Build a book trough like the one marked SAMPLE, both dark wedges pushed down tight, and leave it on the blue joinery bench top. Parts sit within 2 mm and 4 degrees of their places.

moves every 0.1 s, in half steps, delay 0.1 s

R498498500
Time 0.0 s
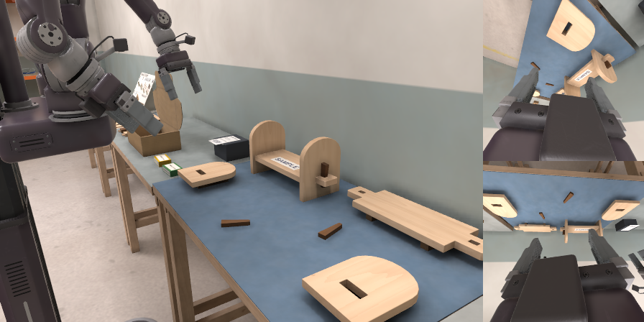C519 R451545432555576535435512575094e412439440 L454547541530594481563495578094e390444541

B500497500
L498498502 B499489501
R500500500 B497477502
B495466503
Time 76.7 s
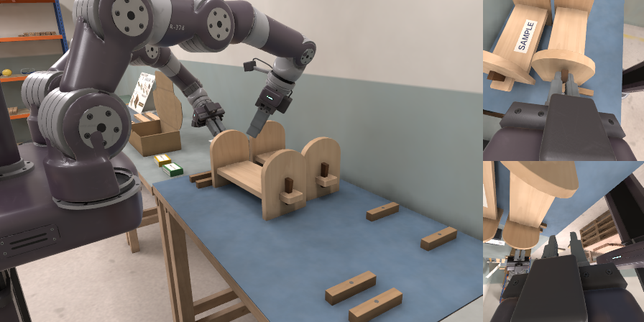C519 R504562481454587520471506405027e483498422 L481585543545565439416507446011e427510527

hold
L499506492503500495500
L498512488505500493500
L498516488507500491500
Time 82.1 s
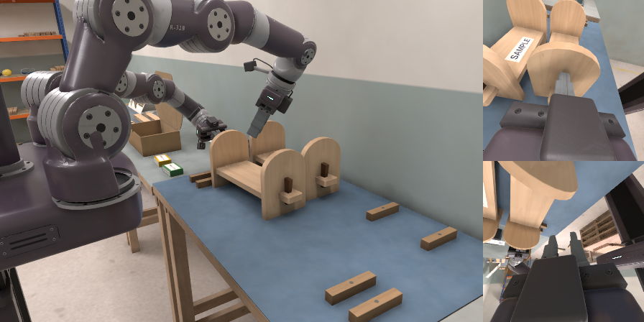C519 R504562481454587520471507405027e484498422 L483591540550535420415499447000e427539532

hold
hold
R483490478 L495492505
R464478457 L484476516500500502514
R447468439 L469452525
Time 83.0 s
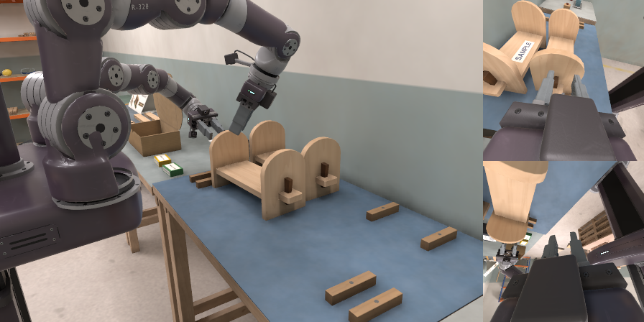C519 R492556467455587521470507405027e470486409 L472578547550535421415499447049e419527536

L460458514
L477476505
hold
hold
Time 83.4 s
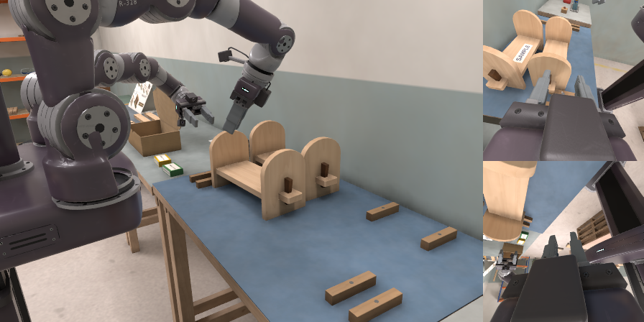C519 R490555465454587520471507405027e470485408 L465571550550535421416499447050e416523537

hold
R497498496
hold
hold
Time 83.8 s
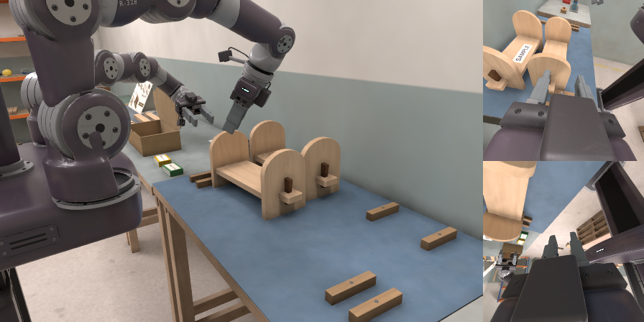C519 R490555465454587520471507405027e470485408 L465571550550535420415499447050e416523537

hold
hold
hold
hold
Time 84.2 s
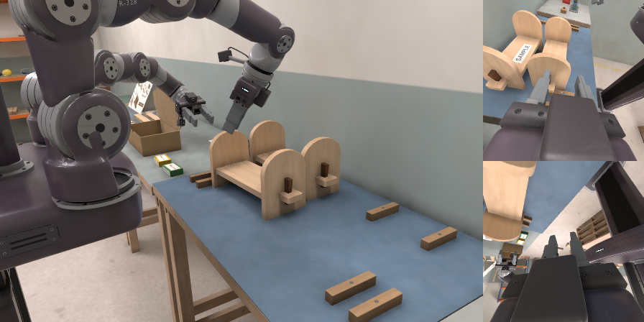C519 R490555465454587520471506405027e470485408 L465571550550535420415499447050e416523537

done
